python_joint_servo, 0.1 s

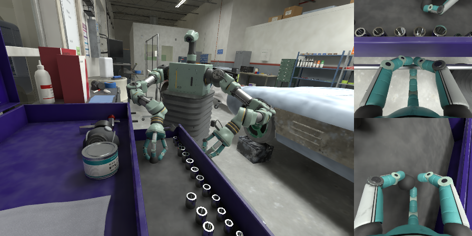R joints 76 2 -94 72 -162 56 -72, 673 142 28, 68 38 -63, 70 -60 39, 34, tips 0 -28 146, 17 10 144, -23 14 146. L joints 29 60 -26 100 -114 67 -105, 549 329 38, 51 -51 -69, -37 -86 36, 7, tips 0 10 146, 9 -4 144, -14 -7 147. Torso joints 333. Camera 1188 506 427, -84 -43 -33, -47 88 5
right.servo_j([1.320, 0.036, -1.647, 1.258, -2.827, 0.980, -1.256])
right.gripper.move(0.034)
right.move_thumb(0.000, -0.028, 0.146)
right.move_index(0.017, 0.010, 0.144)
right.move_middle(-0.023, 0.014, 0.146)
left.servo_j([0.510, 1.053, -0.462, 1.753, -1.986, 1.174, -1.836])
left.gripper.move(0.007)
left.move_thumb(0.000, 0.010, 0.146)
left.move_index(0.009, -0.004, 0.144)
left.move_middle(-0.014, -0.007, 0.147)
torso.move(0.333)

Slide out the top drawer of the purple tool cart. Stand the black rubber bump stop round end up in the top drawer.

right.servo_j([1.323, 0.037, -1.647, 1.263, -2.825, 0.983, -1.257])
right.gripper.move(0.049)
right.move_thumb(0.000, -0.037, 0.146)
right.move_index(0.028, 0.016, 0.145)
right.move_middle(-0.032, 0.018, 0.146)
left.servo_j([0.509, 1.058, -0.459, 1.754, -1.984, 1.175, -1.838])
left.gripper.move(0.000)
left.move_thumb(0.000, 0.006, 0.144)
left.move_index(0.007, -0.004, 0.143)
left.move_middle(-0.006, -0.003, 0.143)
